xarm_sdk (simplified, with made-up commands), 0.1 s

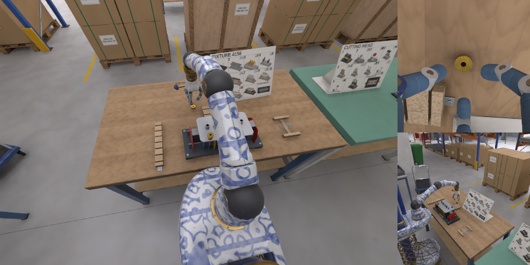R 671 54 77, -1 -1 -100, 93 -37 0, 46, tips 0 -31 147, 27 15 147, -27 16 147. Base. Camera 9 138 714, 54 -10 -83, -18 -98 0
arm.set_servo_cartesian([671.1, 54.4, 76.6, -179.8, 0.4, 68.1])
arm.set_gripper_position(275)
arm.move_thumb(0.0, -30.9, 146.7)
arm.move_index(26.9, 15.5, 146.7)
arm.move_middle(-26.9, 15.6, 146.6)
base.move(0.0, 0.0, 0.0)

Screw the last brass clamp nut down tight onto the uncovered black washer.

arm.set_servo_cartesian([671.2, 54.7, 73.8, -179.8, 0.4, 77.5])
arm.set_gripper_position(274)
arm.move_thumb(0.0, -31.0, 146.7)
arm.move_index(26.1, 15.0, 146.7)
arm.move_middle(-27.1, 15.6, 146.6)
base.move(0.0, 0.1, 0.0)
